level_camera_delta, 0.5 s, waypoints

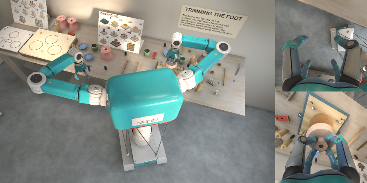R 260 1045 907, 0 100 1, -80 0 60, 26, tips 0 -19 123, 19 0 123, 0 20 122, -20 0 123. L -403 1069 797, -1 100 0, 69 1 72, 90, tips 0 52 123, 51 0 123, 0 -52 123, -52 0 123. Base. Camera 1256, 0 86 52, 100 0 0

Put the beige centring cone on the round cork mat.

R499523503500533500485t500511495i484499493m500485493r515499493 L500500500500500500501t500500500i499500500m500501500r500500500 B501500500
